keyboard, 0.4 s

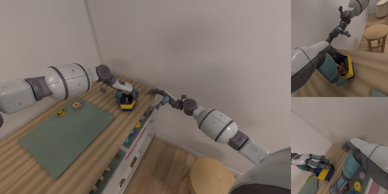R 41 590 587, -98 19 -10, -9 6 99, 119, tips 21 -27 144, 30 142 145, 6 143 146. L -122 581 568, 0 100 1, -96 1 -29, 97, tips 21 -1 153, 34 -121 156, 9 -116 155. Base. Head -24 44. Camera 1465, 0 69 72, 100 0 0

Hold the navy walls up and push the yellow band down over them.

L> f10 x15 thumb 1 -1 1
